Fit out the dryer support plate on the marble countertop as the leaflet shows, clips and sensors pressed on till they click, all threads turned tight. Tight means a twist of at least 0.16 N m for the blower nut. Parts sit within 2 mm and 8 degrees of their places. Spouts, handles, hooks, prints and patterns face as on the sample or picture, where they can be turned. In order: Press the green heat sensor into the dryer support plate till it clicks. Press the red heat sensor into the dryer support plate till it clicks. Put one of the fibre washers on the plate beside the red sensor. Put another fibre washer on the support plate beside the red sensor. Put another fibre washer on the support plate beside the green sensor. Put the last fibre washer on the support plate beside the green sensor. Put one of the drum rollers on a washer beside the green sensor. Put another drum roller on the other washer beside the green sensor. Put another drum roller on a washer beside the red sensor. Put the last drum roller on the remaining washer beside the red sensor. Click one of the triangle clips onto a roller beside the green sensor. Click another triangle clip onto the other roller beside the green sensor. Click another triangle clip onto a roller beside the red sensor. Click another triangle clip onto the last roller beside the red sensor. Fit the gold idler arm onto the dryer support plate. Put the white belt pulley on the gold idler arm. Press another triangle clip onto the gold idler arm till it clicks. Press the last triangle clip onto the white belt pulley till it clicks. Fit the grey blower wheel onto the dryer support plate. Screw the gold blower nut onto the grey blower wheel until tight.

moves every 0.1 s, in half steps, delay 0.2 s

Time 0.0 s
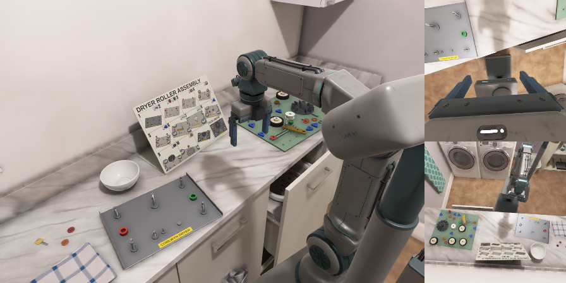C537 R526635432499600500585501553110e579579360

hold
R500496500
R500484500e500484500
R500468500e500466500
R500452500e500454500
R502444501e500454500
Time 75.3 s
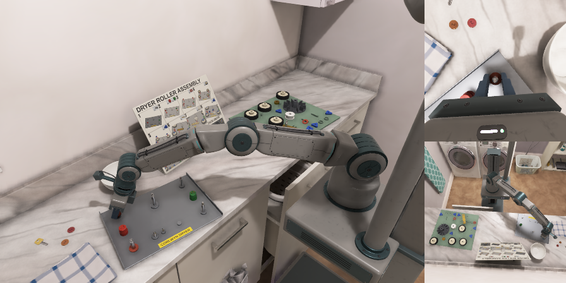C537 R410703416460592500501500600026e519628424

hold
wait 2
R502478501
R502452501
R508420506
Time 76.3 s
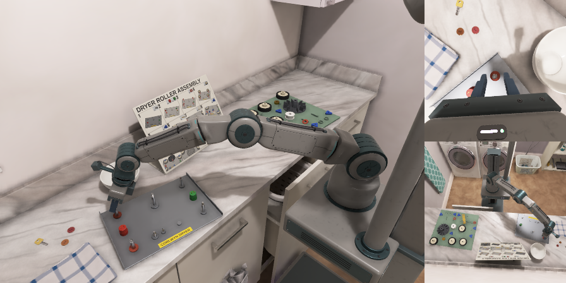C537 R411693417460591500501500600037e522618425

R597498571502490492503
R596500568502490492500
R596502568502492492500
R596500568502492492500
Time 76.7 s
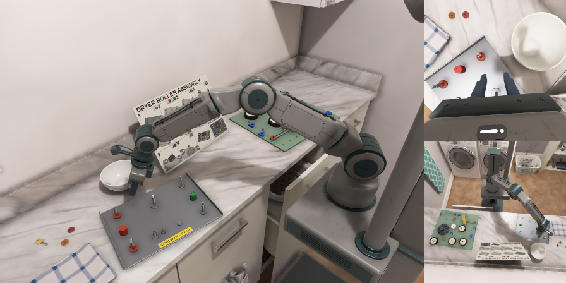C537 R429686429464593499494499600040e532598437

R596500568502490492500
R595500570502490492500
R595502570502492490500
R596500568502492490500
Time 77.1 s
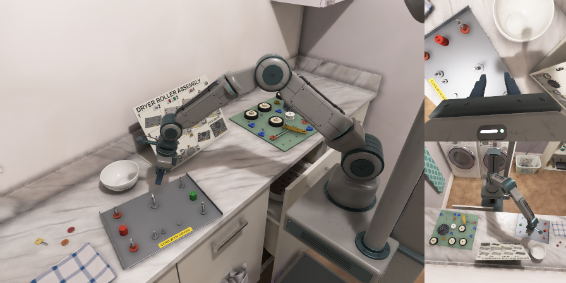C537 R448686443468595498488498599040e544586447

R594500568502490492500
R595500570502490492500
R596500568502492492500
R594500568502492492500
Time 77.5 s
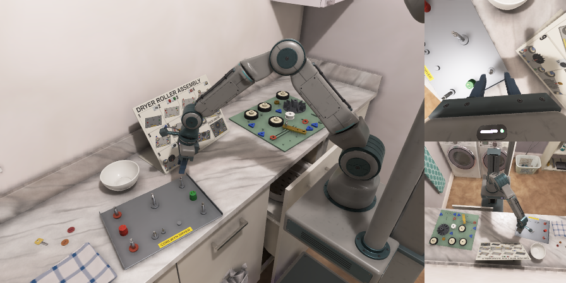C537 R468686457474596498481497598040e556578455

R594500568502490492500
R595502570502490492500
R596500568502492492500
R594500568502492492500
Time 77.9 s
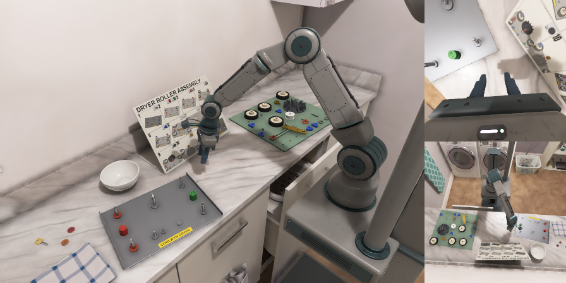C537 R484686469478597497476497597040e568573462

R594500568502492492500
R595500570502490492500
R596500568502490492500
R596500568502492492500
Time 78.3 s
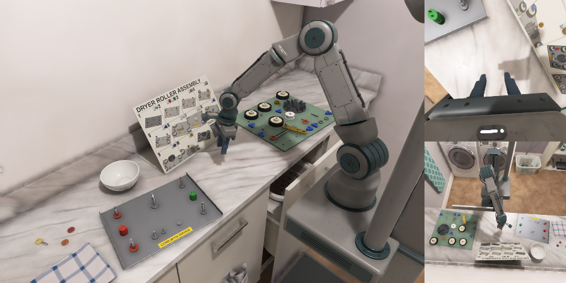C537 R506686485484599497469497595040e579570466

R594500568502492490500
R594500569502490490500
R594500568502490492500e549500518
R596500568502492492500e551502519
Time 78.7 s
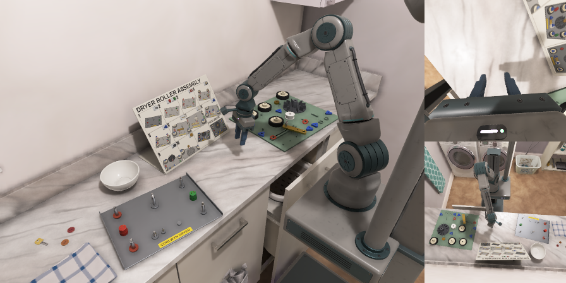C537 R526686500489599498463498593040e590568470

R596500568502492492500
R594500569502492492500
R592504569503492493500
R587518564503492493500
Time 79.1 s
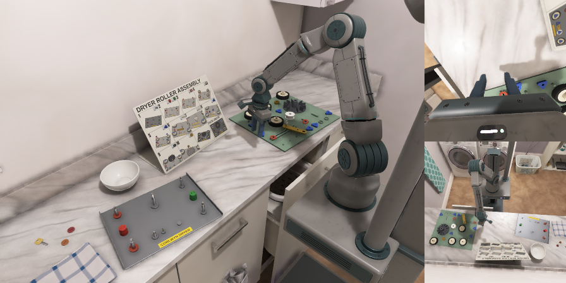C537 R545686514495600498456499590040e600568473

R574536554503492495500
R546550534
R520552514501498498500
R502538501
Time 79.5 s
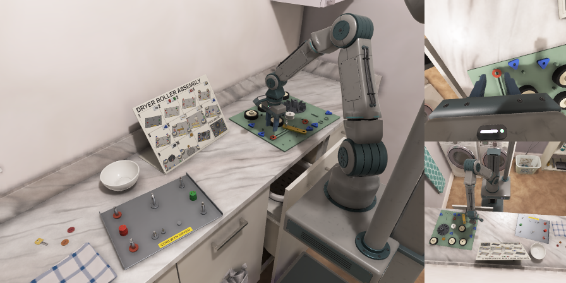C537 R563690526499600500451500587040e606571478

R498522499
R500508500
hold
hold
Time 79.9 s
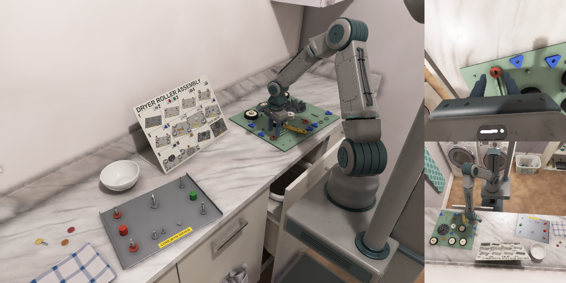C537 R565698528500600500450500587040e605574483

hold
hold
R497512501
R496522500
R497528501
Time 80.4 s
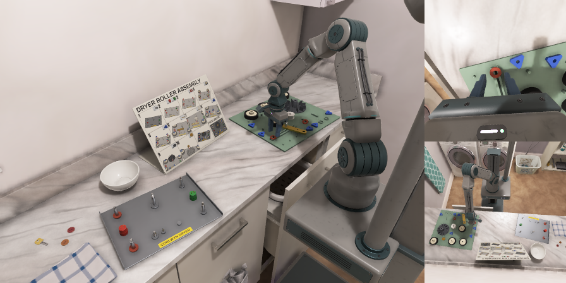C537 R566698528500600500451500587040e605575483

R498524499
R500518500
R500512500
hold
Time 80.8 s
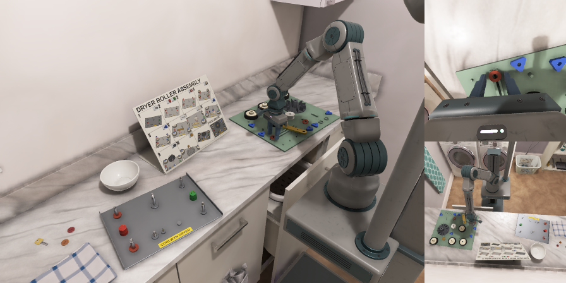C537 R565703528500600500450500587040e604577486

hold
R500498500500500500460
R500500500
R500500500
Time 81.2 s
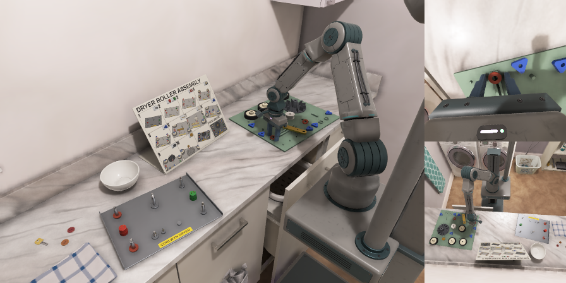C537 R565704528500600500451500587040e603578486

hold
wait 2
R500480500
R497456497
R483432488
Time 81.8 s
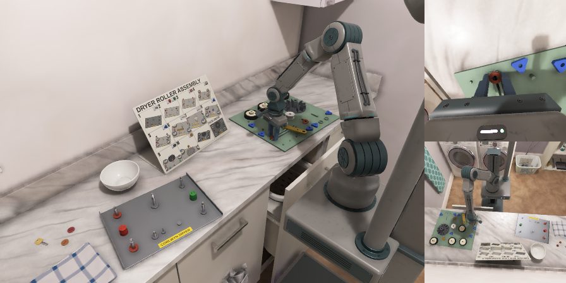C537 R565704528500600500451500587028e603578486

R466428473
R439450455
R420478439
R410496432
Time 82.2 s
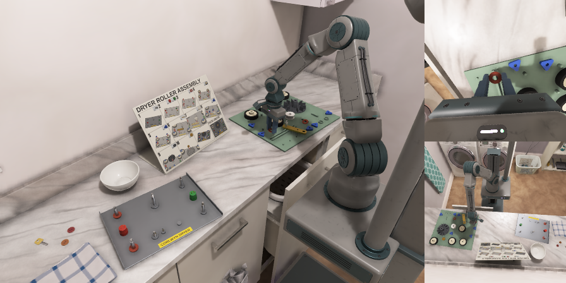C537 R560691525500600500451500587028e604572479

R410500432
R411502430
R410500432
R410500432
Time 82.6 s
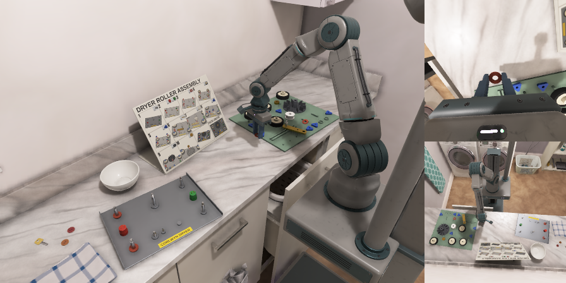C537 R542690511500600500451500587028e595570474

R410500432
R410500432
R410500432
R410500432
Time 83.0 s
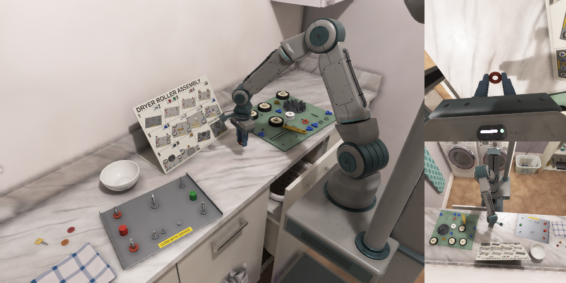C537 R526690499500600500451500587028e584571471

R411500430
R411500430
R410500432
R410500432
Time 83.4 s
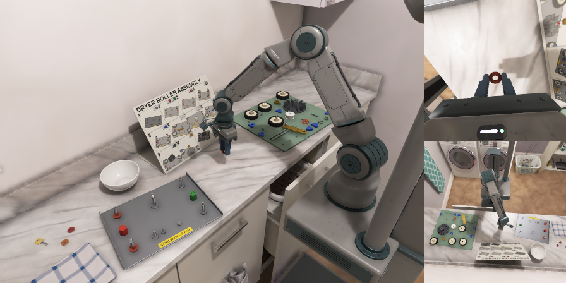C537 R506690483501600500451501587028e573574468

R410498432
R410500432501500503500
R410500432
R410500432
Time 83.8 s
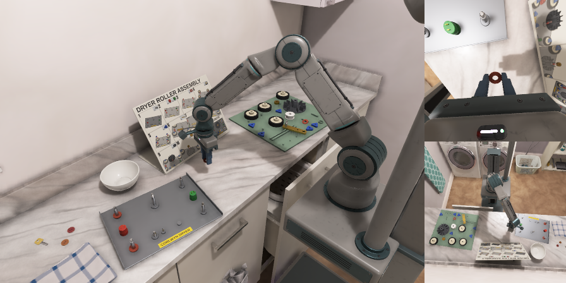C537 R490690471501600499451501587028e560579463

R414500434e443544476
R433506449
R454510466
R477512483
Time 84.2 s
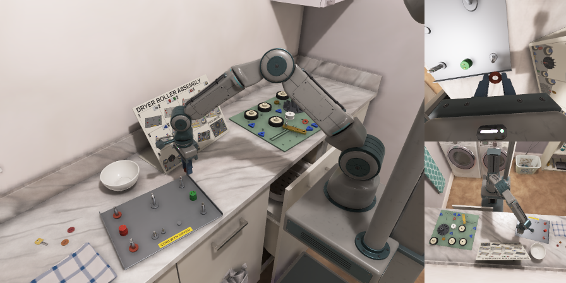C537 R469690455500600500451500587028e548587457

R492512494
R500508500
hold
hold
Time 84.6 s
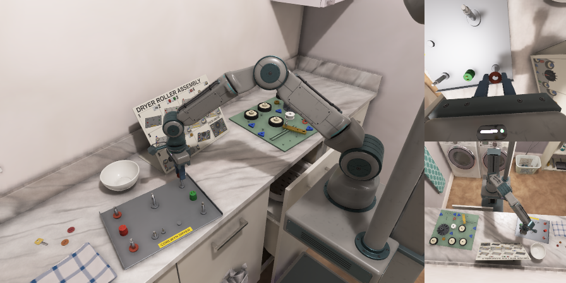C537 R465693452500600500451500587028e543592455

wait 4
R497502501
R495506502501500498500
R497512501
R500518500
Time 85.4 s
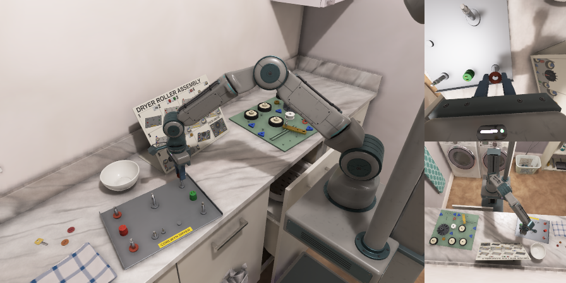C537 R465693452500600500451500587028e543592455

R500520500
R500518500
R500512500
hold
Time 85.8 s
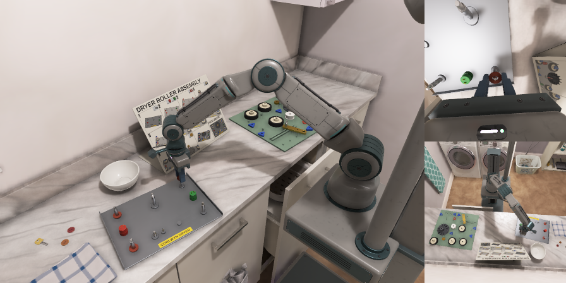C537 R465697452501600500451500587028e541594455

hold
hold
R500512500
R500526500
R500536500
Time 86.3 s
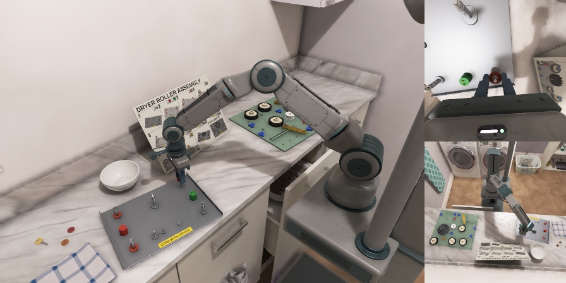C537 R465698452501600500451500587028e541595456

R500534500
R500524500
R500514500500500500510
hold
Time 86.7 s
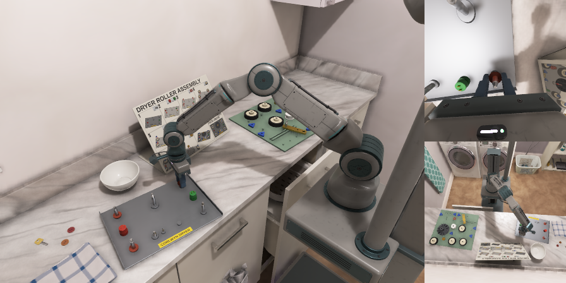C537 R465704452501600500451500587028e539598456

hold
hold
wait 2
R500478500
R504452502
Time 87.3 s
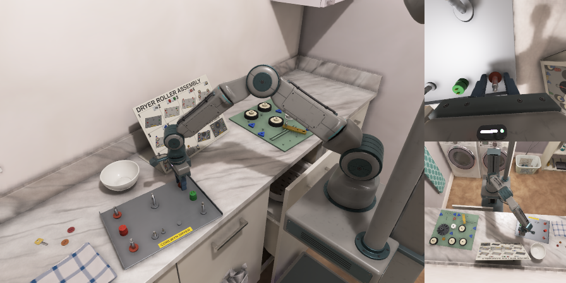C537 R465706452501600500451500587038e538599456

R512422508500502500500
R527412519500506500500
R553434542500514500500
R580468561500522500500
